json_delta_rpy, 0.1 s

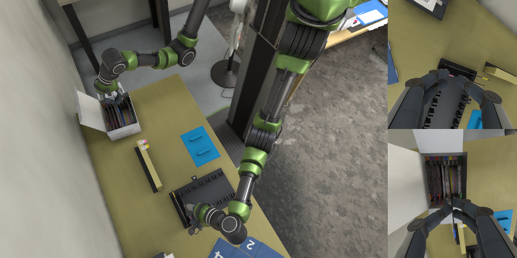R 618 -176 1020, -5 -1 -100, -99 16 5, 0, tips 0 -8 144, 12 6 146, -12 6 146. L 596 408 927, 28 -26 -92, 15 -94 31, 13, tips 0 16 146, 12 -14 147, -12 -14 146. Base. Camera 673 537 1963, -25 -38 -89, -84 55 0

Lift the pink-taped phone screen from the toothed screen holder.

{"right": {"position": {"x": 1.4, "y": -5.8, "z": -5.5}, "rotation": {"roll": -1.5, "pitch": 1.6, "yaw": -0.8}}, "left": {"position": {"x": 0.0, "y": 0.4, "z": -0.5}, "rotation": {"roll": -2.6, "pitch": 3.4, "yaw": 10.6}, "grip": 0.11}}
